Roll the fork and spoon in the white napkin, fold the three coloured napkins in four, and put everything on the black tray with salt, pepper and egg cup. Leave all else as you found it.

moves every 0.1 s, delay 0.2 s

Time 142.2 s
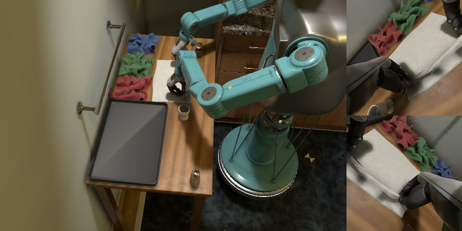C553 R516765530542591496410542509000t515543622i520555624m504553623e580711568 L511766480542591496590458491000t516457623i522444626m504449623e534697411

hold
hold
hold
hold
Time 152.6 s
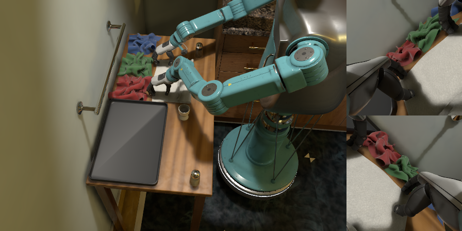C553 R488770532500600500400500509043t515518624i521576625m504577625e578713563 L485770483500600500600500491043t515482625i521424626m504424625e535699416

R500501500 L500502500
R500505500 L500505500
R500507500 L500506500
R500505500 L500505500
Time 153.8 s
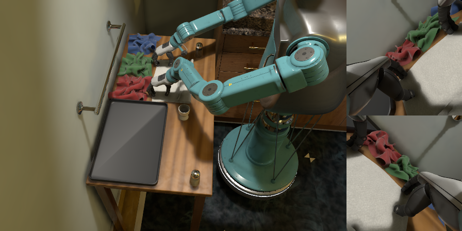C553 R488771532499600500400499509042t515518624i521575626m504576625e578713562 L485771483500600500600500491043t515483624i521425625m504425625e536699417

Rt502522494i500486497m500491498 L503504500t502476494i500515497m500507498
R503503501t501514496m500493499 L503503500t502478494i500515496m500509498
R503502500t500506499i500494499m500495500 L503503499t502484495i500511497m500508498
R503502500t499500501i500498500 L503502499t500493499i500506499m500506500
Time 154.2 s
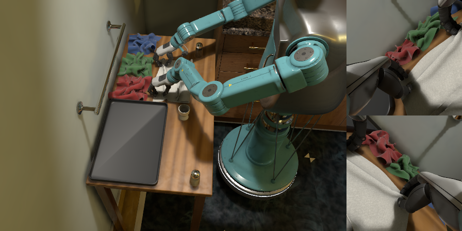C553 R489772532500600500400500509006t517542619i521560622m504566623e578714562 L486772483500600500600500491010t516461620i521439623m504432623e536700416

R503503500t499498502m500498501 L502502499t500499501
R503504500t500497502i500500501 L502502500t499501501
R503504500m500499501 L503503500t499501501i500503500m500502501
R503504500t500499501m500499501 L503504500t499502502i500501501
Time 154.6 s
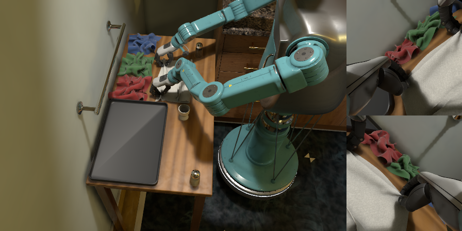C553 R490772532500600500400500509004t516541620i521558622m504563623e579714563 L487772483499600500600501491001t517456619i521442622m504438623e536700416

R504504500t500503500i500498500m500498501 L503504499t500501501i500501501
R504504500 L503504499m500501501
R504504500t501509497i500493499m500496500 L504504499t501492498i499506499m500504500
R505504500t501514494i499490497m500494499 L505504499t501486495i499510497m500506499
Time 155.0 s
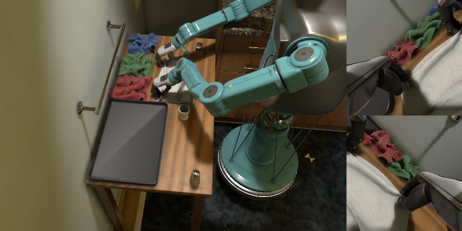C553 R491772531499600500400499509003t516541621i521557623m504561623e580714563 L487772483499600500600501491001t516458621i521444623m504440623e536700415

R506504500t502515493i499489496 L505504499t502485494i499511496m500506498
R506504501i499489496m500495499 L505504499t502485493i500512495m500505498
R504505501t502515494i500488496 L505504499t502485493i500513495
R503504501m500497499
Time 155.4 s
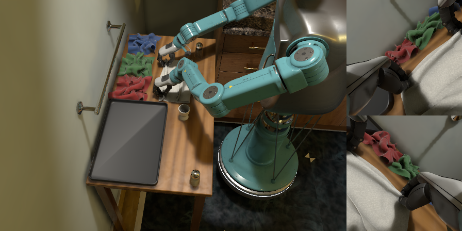C553 R492772531499600500400499509000t515544621i520556623m504556623e581715564 L489772483499600500600501491000t515456621i520444624m504445622e537701415

Rt503515494i500487496m500497499
Rt503516493i499486494m500496498 Li498513495m500503499
Ri499486495 L501504499
Ri499486494m500495498 Lt503485494
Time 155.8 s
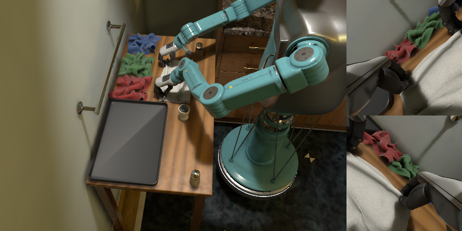C553 R493772531499600500400499509000t515544621i521556624m504555623e581715564 L490772483499600500600501491000t515455621i522444624m504446622e537701414

Lm501504499
Rt503517492 Li499514494
Lt503484493
Li499515494m500505498
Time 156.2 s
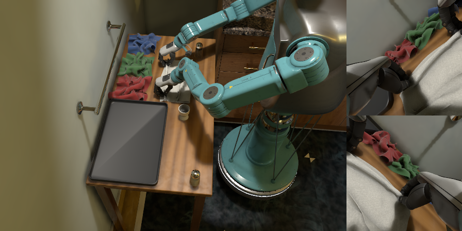C553 R493772531499600500400499509000t515544621i522555624m504554623e581715564 L490772483499600500600501491000t515455621i521444624m504445623e537701414

hold
hold
Lt504483492
Li500515494
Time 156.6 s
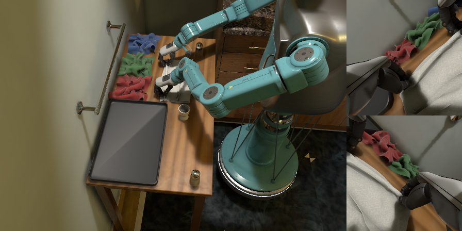C553 R493772531499600500400499509000t515544621i522555624m504554623e581715564 L490772483499600500600501491000t514455622i520444624m504445623e537701414

Lm501506498
hold
hold
hold
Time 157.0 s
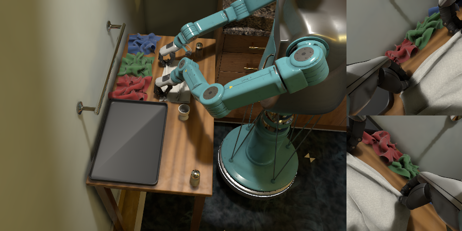C553 R493772531499600500400499509000t515544621i522555624m504554623e581715564 L490772483499600500600501491000t514455622i522446624m504445624e537701414

hold
hold
R502503500 L501503499
R502501500 L502501499
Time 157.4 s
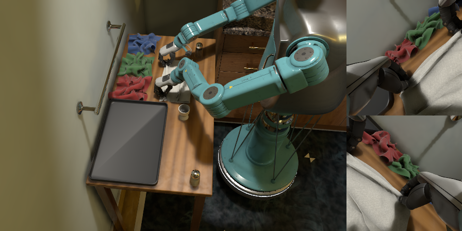C553 R493772531499600500400499509000t515544621i522555624m504554623e581715564 L490772483499600500600501491000t514455622i522446624m505445624e537701414

R502497500 L502497499
R503493500 L502493499t504482492
R503488500 L502490499i498514494m500506497
R503487500 L502489499
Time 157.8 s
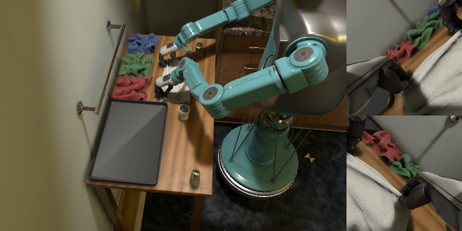C553 R494771531500600500400500509000t515544621i522555624m504554623e582715565 L490771483500600500600500491000t514455622i522446624m505445624e537701414

R502488500 L502489499500501499500
R503489500500501499500 L503490499i499515494m500507497
R505489500 L505491499
R507490500 L506492500
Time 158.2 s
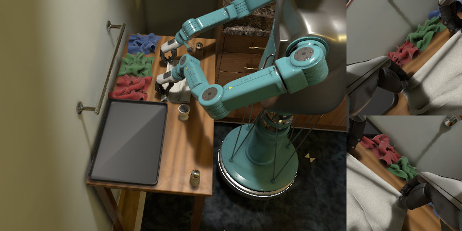C553 R495766531500600500400500510000t515544621i522555624m504554623e582714567 L491766482500600500599500490000t514455622i521446625m505445624e536699412

R508491500 L507492499t503481491
R508491499 L507492499
R508491499 L507491499
R508491499 L507491500
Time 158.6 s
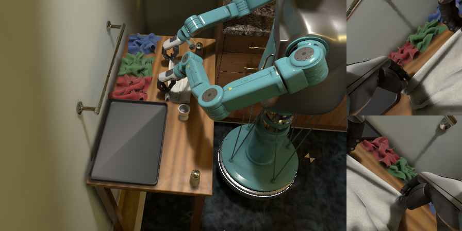C553 R498761531501600500401501510000t515544621i522555624m504554623e583714568 L494763482500600500599500490000t515455622i523447625m504447624e535698410

R508491500 L507492500
R508491500 L507493499m500505498
R509492499 L508494499i497514493
R510494499 L508495499e498496497
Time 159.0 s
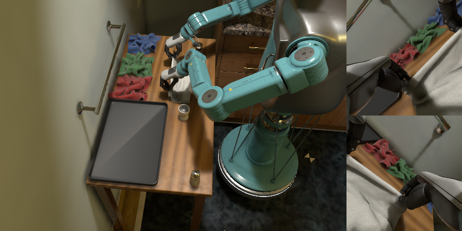C553 R501758531501600500401501510000t515544621i522555624m504554623e585713571 L497759482500600500599500490000t514452621i523447625m504448623e535697408

R511496499 L509496499
R512496499 L510497499i496513494
R512496499 L511498499t504487494m501506497
R512497499 L511498499
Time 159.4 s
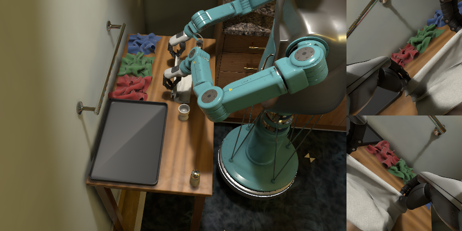C553 R506755530501600500401501510000t515544621i522555624m504554623e587713572 L501757482500600500599500490000t514449620i524450624m504447624e534696407

R512498499i498486494 L511497499
R512497499 L511497498
R512498499 L511498499
R511500499 L510500498
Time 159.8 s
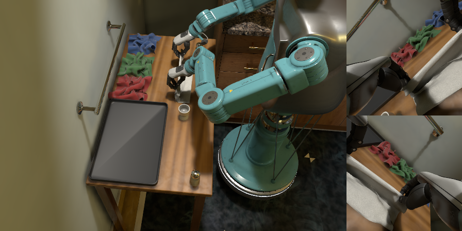C553 R511754530501600500401501510000t515544621i521555624m504554623e590714574 L505756481500600500599500490000t513449620i522449624m504446624e535697406

R511502500e506499506 L510502499
R511503500 L510504499
R512504499 L511504499
R512505499 L510504498
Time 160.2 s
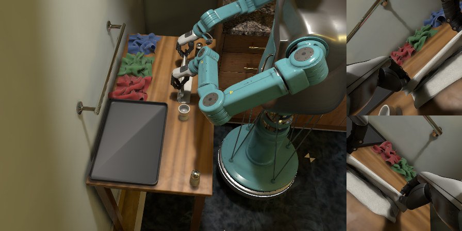C553 R515754529501600500401501510000t515544621i521555624m504554623e593714576 L510756481500600500599500490000t513449620i522449624m504446624e536698405

R512506499 L510504498
R511506499 L510504499
R511506499 L510505499e501501501
R510506500 L510505499
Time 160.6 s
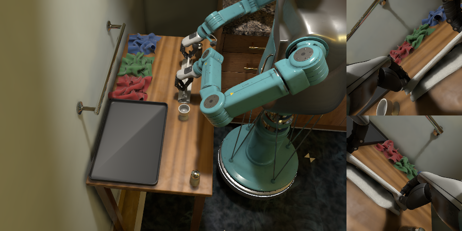C553 R520756529501600500401501510000t515544621i521555624m504554623e596715577 L514757480500600500599500490000t513449620i522449624m504446624e537700405

R509508500 L508506499
R508509499 L507508499
R508510499 L507508499
R507510500 L507508499
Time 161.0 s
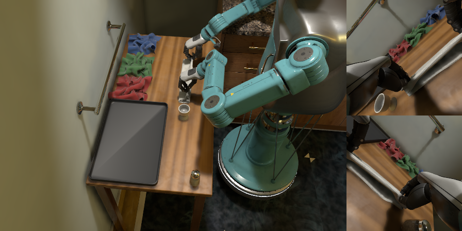C553 R524759528501600500401501510000t515544621i521555624m504554623e600716578 L518760480500600500599500490000t513449620i522449624m504446624e538701405

R507510500 L507509499
R507510500 L506509499
R507510499 L506508499
R506509500 L506507499
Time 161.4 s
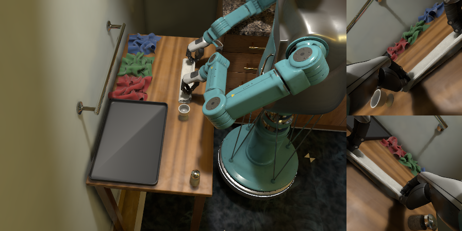C553 R528763528501600500401501510000t515544621i521555624m504554623e603717578 L521763480501600500599499490000t513449620i522449624m504446624e539703405

R506508500 L505506500
R506507500 L503504501
L502501501
hold
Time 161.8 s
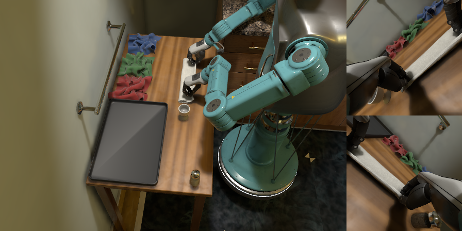C553 R529766528500600500401500510000t515544621i521555624m504554623e605717578 L522766479501600500600499490000t513449620i522449624m504446624e540705405

R502499502500500500500
L501499502
R502500501
hold
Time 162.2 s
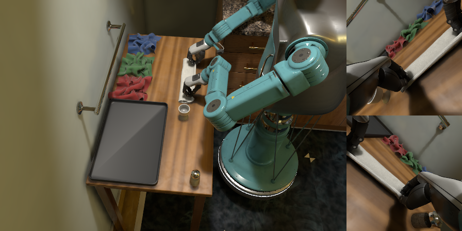C553 R528766528500600501401500510000t515544621i521555624m504554623e605717578 L523767479501600500599499490000t513449620i522449624m504446624e541705405

hold
R501500502500500500500
hold
hold
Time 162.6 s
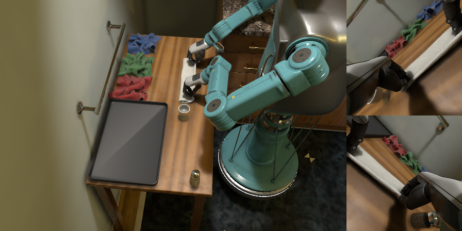C553 R528765528500600501401500510000t515544621i521555624m504554623e605717578 L523767479501600500599499490000t513449620i522449624m504446624e541705405

R501501501e497497503
Re494493506
Re492490508
hold
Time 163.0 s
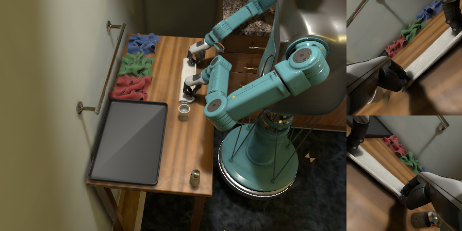C553 R529765528500600501401500510000t515544621i521555624m504554623e604716579 L523767480501600500599499490000t513449620i522449624m504446624e541705405

hold
hold
hold
hold
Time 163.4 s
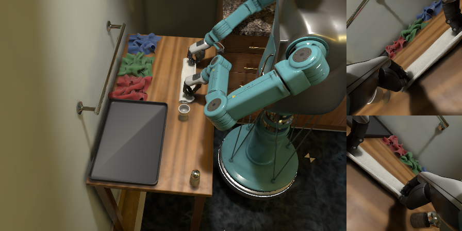C553 R528765528500600501401500510000t515544621i521555624m504554623e603715580 L523766480500600500599500490000t513449620i522449624m504446624e541705405

R500500500
Re497497503
Re489488508
R500500500e483481513
